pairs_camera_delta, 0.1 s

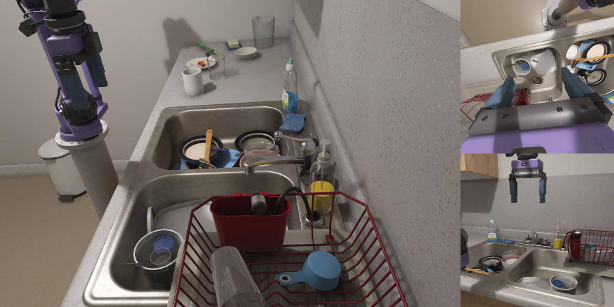R -286 -127 704, 9 81 57, 4 -58 81, 94. Camera 756, -9 -81 -57

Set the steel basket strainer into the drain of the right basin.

noop
